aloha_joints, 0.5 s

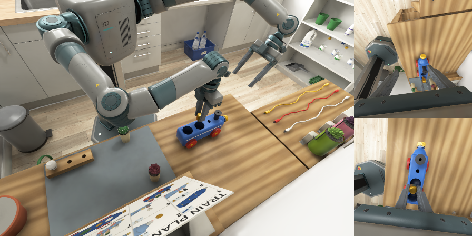R joints 81 14 -69 83 -101 108 -1, 655 -35 922, -1 -1 -100, 92 -40 -1, 25. L joints 116 26 -146 56 -11 82 -110, 710 235 1001, -22 -51 -83, 92 -40 0, 99. Torso joints 634. Base. Camera 844 -518 1506, -34 54 -77, 79 60 7
[2.031, 0.446, -2.543, 0.983, -0.186, 1.428, -1.928, 0.78, 1.406, 0.249, -1.204, 1.451, -1.771, 1.879, -0.014, 0.20, 0.634, 0.000, 0.000, 0.000]

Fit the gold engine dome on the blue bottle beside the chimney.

[2.031, 0.446, -2.542, 0.983, -0.186, 1.428, -1.928, 0.78, 1.425, 0.145, -1.230, 1.284, -1.811, 1.830, -0.075, 0.00, 0.633, 0.000, 0.000, 0.000]
